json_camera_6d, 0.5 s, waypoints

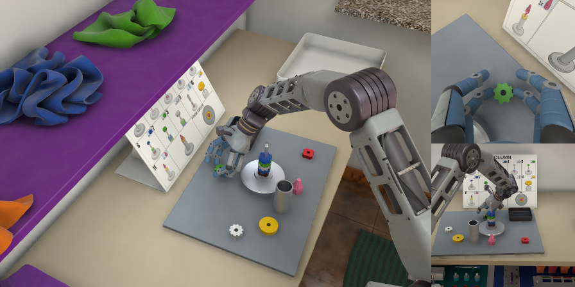R 4 73 1260, -54 75 38, -42 -63 65, 46, tips 18 -31 147, 18 30 147, -18 26 145, -18 -26 146. Base. Camera 1821, -1 -71 -71
{"arm": {"position": [0.004, 0.073, 1.260], "rotation": [-0.728, -0.193, -0.658, -0.423, -0.630, 0.652], "gripper": 0.046, "thumb": [0.018, -0.031, 0.147], "index": [0.018, 0.030, 0.147], "middle": [-0.018, 0.026, 0.145], "ring": [-0.018, -0.026, 0.146]}, "base": [0.000, 0.000, 0.000]}

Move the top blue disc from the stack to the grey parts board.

{"arm": {"position": [0.004, 0.058, 1.245], "rotation": [-0.728, -0.193, -0.658, -0.423, -0.630, 0.652], "gripper": 0.081, "thumb": [0.018, -0.049, 0.147], "index": [0.018, 0.048, 0.147], "middle": [-0.018, 0.048, 0.147], "ring": [-0.018, -0.049, 0.146]}, "base": [0.000, 0.000, 0.000]}
